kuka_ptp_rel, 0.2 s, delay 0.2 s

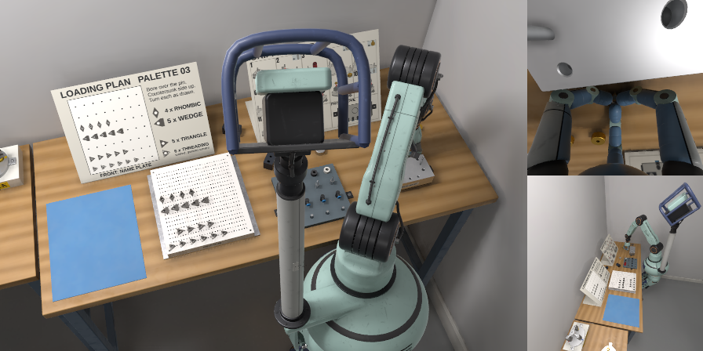R joints 41 35 112 10 28 -100, 326 -306 -4, 0 0 -100, 64 77 0, 8, tips 0 -13 131, 10 5 131, -11 6 131. Torso joints 283. Base. Camera -523 415 1409, 53 -17 -83, -31 -95 -1

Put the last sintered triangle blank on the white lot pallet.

PTP_REL {A1 0.01, A2 -0.21, A3 -0.03, A4 -0.08, A5 0.25, A6 0.08}
GRIP(0.0)
